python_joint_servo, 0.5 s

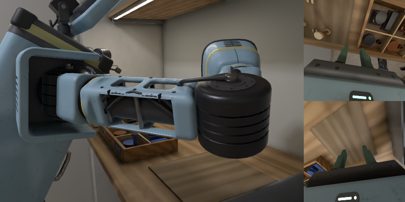R joints 114 68 -70 118 94 -104 71, 441 -341 140, 0 0 -100, -35 -94 0, 48. L joints 139 77 -93 133 -77 97 49, 365 332 154, 0 -1 -100, -13 -99 1, 36. Torso joints 352. Base. Camera -32 -761 358, 51 84 -19, 85 -53 -4
right.servo_j([1.985, 1.182, -1.214, 2.053, 1.639, -1.808, 1.232])
right.gripper.move(0.048)
left.servo_j([2.426, 1.344, -1.626, 2.314, -1.342, 1.701, 0.859])
left.gripper.move(0.036)
torso.move(0.352)
base.move(0.000, 0.000, 0.000)

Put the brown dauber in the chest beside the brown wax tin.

left.servo_j([2.346, 1.550, -1.606, 2.130, -1.458, 1.737, 0.464])
